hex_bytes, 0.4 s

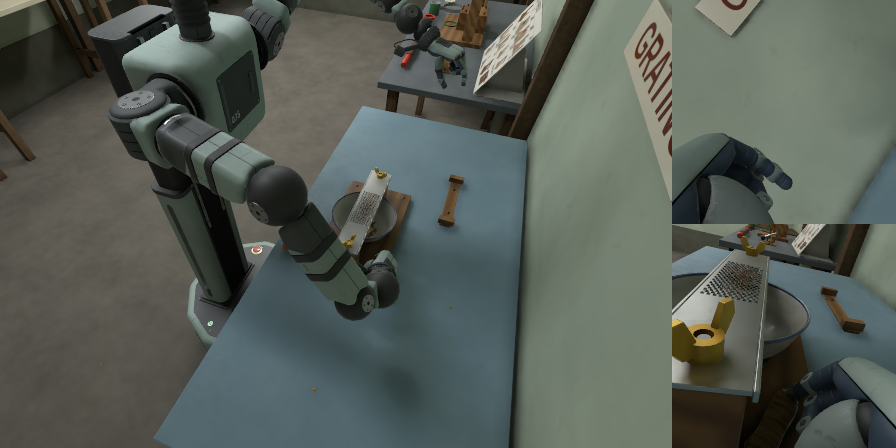R 83 724 505, -40 82 41, 72 0 69, 36, tips 14 9 105, 13 79 107, 5 37 60, -9 34 54. L 319 480 925, 34 91 -24, -74 42 53, 25, tips 12 -13 105, 13 -65 105, 5 -36 62, -9 -34 56. Base. Camera 751, 1 75 66, 100 -1 0

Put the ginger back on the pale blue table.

8048077B9800800800BFE7F68197F37FE7F07FF8008017CE8008037ED800800800800800800B03800800800800800800800800800800800800800800800
